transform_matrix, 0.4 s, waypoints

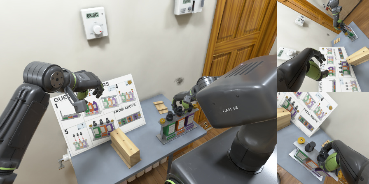R 403 -171 1047, 0 1 -100, 99 16 0, 24, tips 15 28 124, 24 65 125, 6 67 125, -10 43 56, -22 41 51. L 442 222 1268, 43 1 -90, -30 94 -14, 31, tips 15 -24 124, 24 -70 125, 6 -70 125, -10 -40 66, -21 -39 60. Base. Camera -63 295 1625, 73 -37 -58, -48 -87 -4
right matrix: -0.165 0.986 -0.002 0.403 0.986 0.165 0.011 -0.171 0.011 -0.001 -1.000 1.047; gripper: 0.024; thumb: 0.015 0.028 0.124; index: 0.024 0.065 0.125; middle: 0.006 0.067 0.125; ring: -0.010 0.043 0.056; little: -0.022 0.041 0.051
left matrix: -0.851 -0.300 0.431 0.442 -0.330 0.944 0.006 0.222 -0.408 -0.137 -0.902 1.268; gripper: 0.031; thumb: 0.015 -0.024 0.124; index: 0.024 -0.070 0.125; middle: 0.006 -0.070 0.125; ring: -0.010 -0.040 0.066; little: -0.021 -0.039 0.060
base: 0.000 0.000 0.000

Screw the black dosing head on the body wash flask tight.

right matrix: 0.607 0.795 -0.013 0.404 0.795 -0.607 0.007 -0.170 -0.002 -0.015 -1.000 1.045; gripper: 0.009; thumb: 0.018 0.052 0.116; index: 0.022 0.052 0.121; middle: 0.005 0.055 0.121; little: -0.021 0.041 0.051
left matrix: -0.851 -0.300 0.431 0.442 -0.330 0.944 0.005 0.223 -0.408 -0.138 -0.902 1.268; gripper: 0.032; index: 0.023 -0.070 0.125; middle: 0.006 -0.069 0.125; little: -0.021 -0.040 0.059
